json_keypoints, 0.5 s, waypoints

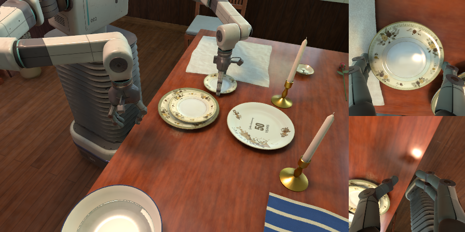R 558 -385 127, 0 0 -100, -81 -59 0, 36, tips 0 -27 145, 12 27 146, -12 26 146. L 673 105 19, 1 0 -100, 31 -95 0, 126, tips 0 81 142, 12 -82 141, -12 -83 141. Camera 992 -799 714, -38 61 -70, 85 53 0
{"right": {"points": [557.4, -384.6, 247.1, 580.6, -368.4, 127.2, 535.2, -401.5, 127.1], "thumb": [0.0, -27.0, 145.3], "index": [11.5, 26.5, 146.1], "middle": [-11.5, 26.1, 146.3]}, "left": {"points": [672.5, 104.4, 138.5, 696.1, 35.1, 18.6, 650.6, 173.9, 18.4], "thumb": [0.0, 81.1, 141.6], "index": [11.5, -82.4, 141.5], "middle": [-11.5, -82.5, 141.0]}}

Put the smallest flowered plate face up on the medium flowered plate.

{"right": {"points": [557.3, -385.0, 247.2, 580.4, -369.0, 127.2, 535.1, -402.1, 127.2], "thumb": [0.0, -27.1, 144.8], "index": [11.5, 26.2, 146.1], "middle": [-11.5, 26.8, 146.4]}, "left": {"points": [672.9, 104.0, 179.7, 696.5, 34.8, 59.8, 651.0, 173.6, 59.6], "thumb": [0.0, 68.4, 147.0], "index": [11.5, -69.5, 147.0], "middle": [-11.5, -74.9, 144.6]}}
